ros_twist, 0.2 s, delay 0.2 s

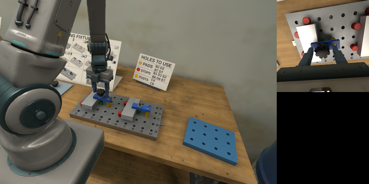R 414 6 110, 0 0 -100, -6 -100 0, 54. Base. Camera -131 -283 552, 80 15 -58, 25 -96 9

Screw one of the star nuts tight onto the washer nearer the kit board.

twist: {linear: {x: 0.000, y: 0.000, z: 0.000}, angular: {x: 0.00, y: 0.00, z: 0.00}}
gripper: {position: 0.054}
cmd_vel: {linear: {x: 0.000, y: 0.000}, angular: {z: 0.00}}
